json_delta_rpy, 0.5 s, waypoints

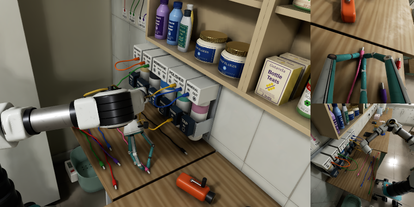R 534 -324 7, -4 -64 -77, -97 20 -12, 7, tips 0 -16 197, 7 4 196, 1 6 193. Base. Camera 126 -899 780, 51 67 -54, 82 -57 8

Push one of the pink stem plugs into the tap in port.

{"arm": {"position": {"x": 3.8, "y": -0.9, "z": 25.0}, "rotation": {"roll": 0.1, "pitch": -1.5, "yaw": 8.1}, "grip": 0.16, "thumb": {"thumb_x": 0.0, "thumb_y": 26.6, "thumb_z": -9.0}, "index": {"index_x": -26.9, "index_y": -15.7, "index_z": -13.7}, "middle": {"middle_x": 17.2, "middle_y": -17.1, "middle_z": -9.3}}, "base": {"forward": -0.3, "left": -0.1, "turn_left": 0.0}}
